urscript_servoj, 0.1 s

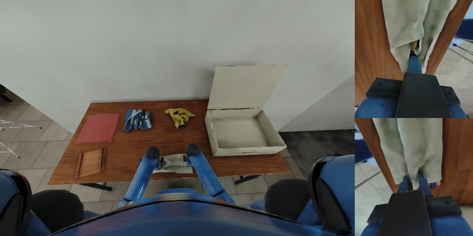R joints -25 -11 109 0 -98 -65, 336 -95 25, 0 0 -100, 100 0 0, 27. L joints -22 -14 111 0 -97 -68, 330 117 23, 0 0 -100, -100 -1 0, 0. Torso joints 740. Base. Camera 104 -3 858, 60 -2 -80, -4 -100 0
servoj([-0.4400, -0.2006, 1.9092, 0.0027, -1.7124, -1.1332]) # right
rq_move(181) # right
servoj([-0.3773, -0.2414, 1.9380, -0.0017, -1.6982, -1.1869]) # left
rq_move(255) # left
set_torso([0.740])
set_base([0.000, 0.000, 0.0000])

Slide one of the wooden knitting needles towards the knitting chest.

servoj([-0.4300, -0.2022, 1.9504, 0.0029, -1.7523, -1.1431]) # right
servoj([-0.3704, -0.2420, 1.9657, -0.0019, -1.7254, -1.1940]) # left
